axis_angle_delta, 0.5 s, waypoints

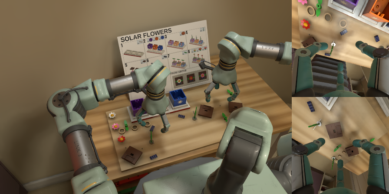R 466 -288 123, 1 0 -100, 18 -98 0, 77, tips 0 -52 147, 38 22 145, -38 22 145. L 423 -2 110, 0 0 -100, 76 -65 0, 78, tips 0 52 147, 39 -22 145, -39 -22 145. Base. Camera -115 177 847, 66 -18 -73, -29 -96 -3

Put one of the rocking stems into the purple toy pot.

right position: -10.8 -4.9 2.2; rotation: 0.00 0.99 -0.13 0.6; gripper: 3.6; thumb: 0.0 2.1 -1.4; index: -1.9 -1.1 -1.3; middle: 1.9 -1.1 -1.3
left position: -2.2 2.5 0.3; rotation: 0.78 0.63 -0.01 0.1; gripper: 3.6; thumb: 0.0 -2.1 -1.4; index: -2.0 1.1 -1.3; middle: 2.0 1.1 -1.3
base: 0.0 0.0 0.0
